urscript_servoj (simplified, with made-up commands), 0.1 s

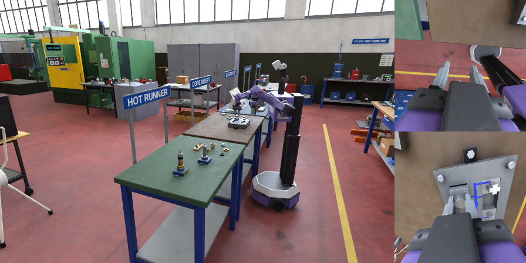R joints 88 37 95 105 -52 -115 -146, 471 -95 92, 0 0 -100, -95 31 1, 26. L joints 152 85 57 127 57 141 146, 350 333 231, 0 0 -100, -41 -91 0, 50. Torso joints 747. Base. Camera 631 2432 763, 10 -94 -32, -99 -11 0
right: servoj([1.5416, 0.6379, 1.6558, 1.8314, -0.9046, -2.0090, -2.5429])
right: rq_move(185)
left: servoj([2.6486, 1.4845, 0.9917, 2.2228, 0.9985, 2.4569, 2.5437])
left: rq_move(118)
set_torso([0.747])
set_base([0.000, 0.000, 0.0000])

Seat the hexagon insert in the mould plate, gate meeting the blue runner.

right: servoj([1.5353, 0.6380, 1.6538, 1.8320, -0.9147, -2.0027, -2.5458])
right: rq_move(254)
left: servoj([2.6497, 1.4864, 0.9918, 2.2245, 0.9968, 2.4590, 2.5427])
set_base([0.000, 0.000, 0.0004])
